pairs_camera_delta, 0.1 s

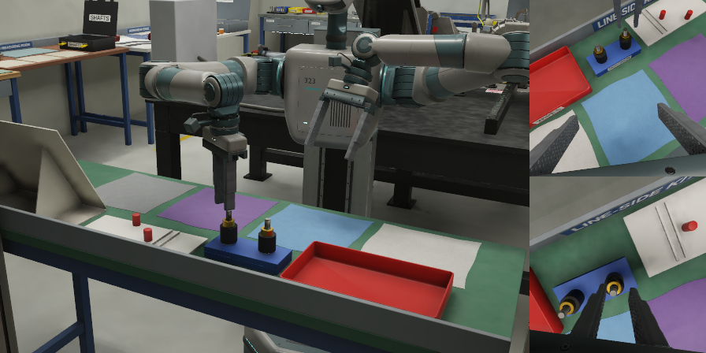R -92 57 1345, -1 94 34, -52 -30 80, 36. L 159 -69 1436, -37 93 3, -63 -27 72, 128. Base. Camera 645, 1 -94 -34

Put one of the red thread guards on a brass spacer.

R: position x=-42 y=-16 z=+5 rotation rx=+0.1 ry=+0.0 rz=+0.0 | L: position x=+0 y=+0 z=+0 rotation rx=+0.0 ry=+0.0 rz=-0.1
